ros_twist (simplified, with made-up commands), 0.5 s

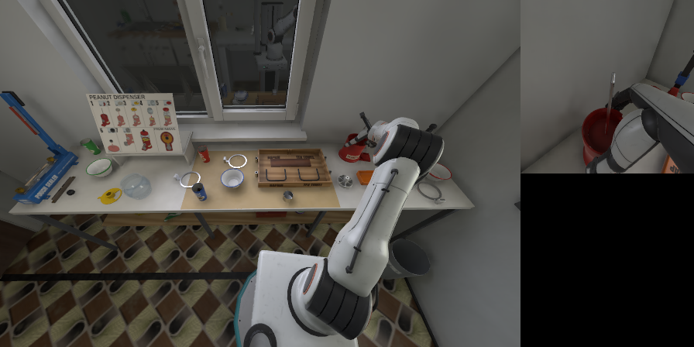R 853 -312 905, 41 27 -87, 56 -83 0, 122, tips 21 -4 177, 33 140 178, 8 139 178, -14 60 82, -31 58 75. Base. Camera 17 163 1589, 61 7 -79, 11 -99 0

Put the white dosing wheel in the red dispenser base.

twist: {linear: {x: -0.008, y: -0.005, z: 0.016}, angular: {x: 0.00, y: 0.00, z: 0.00}}
gripper: {position: 0.136}
thumb: {thumb_x: 0.000, thumb_y: -0.009, thumb_z: -0.002}
index: {index_x: 0.000, index_y: 0.003, index_z: 0.000}
middle: {middle_x: 0.000, middle_y: 0.004, middle_z: 0.000}
ring: {ring_x: 0.000, ring_y: -0.002, ring_z: 0.016}
little: {little_x: 0.001, little_y: -0.002, little_z: 0.012}
cmd_vel: {linear: {x: 0.000, y: 0.000}, angular: {z: 0.000}}
